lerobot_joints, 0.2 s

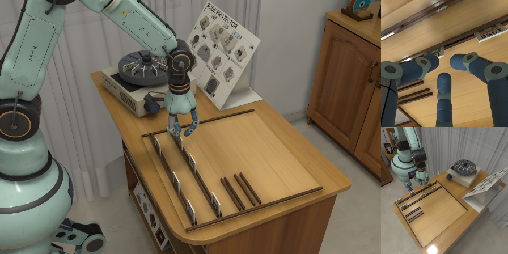R joints 12 12 116 1 43 -45, 394 -91 141, 0 -2 -100, 85 53 -1, 16, tips 0 -16 146, 14 8 147, -14 8 147. Torso joints 239. Base. Camera 9 -994 918, 33 72 -61, 91 -42 0
{"j1.pos": 12.1, "j2.pos": 11.9, "j3.pos": 115.6, "j4.pos": 1.3, "j5.pos": 42.8, "j6.pos": -44.8, "grip.pos": 12, "thumb_x.pos": 0.0, "thumb_y.pos": -16.1, "thumb_z.pos": 146.5, "index_x.pos": 14.0, "index_y.pos": 8.1, "index_z.pos": 146.5, "middle_x.pos": -14.3, "middle_y.pos": 7.9, "middle_z.pos": 146.5, "t1.pos": 239.4, "forward.pos": 0.0, "left.pos": 0.0, "turn_left.pos": 0.0}

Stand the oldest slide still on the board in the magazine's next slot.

{"j1.pos": 18.7, "j2.pos": 14.8, "j3.pos": 112.9, "j4.pos": 3.1, "j5.pos": 42.7, "j6.pos": -58.6, "grip.pos": 12, "thumb_x.pos": 0.0, "thumb_y.pos": -15.4, "thumb_z.pos": 146.5, "index_x.pos": 13.3, "index_y.pos": 7.5, "index_z.pos": 146.5, "middle_x.pos": -14.7, "middle_y.pos": 8.1, "middle_z.pos": 146.9, "t1.pos": 239.4, "forward.pos": 0.0, "left.pos": 0.0, "turn_left.pos": 0.0}
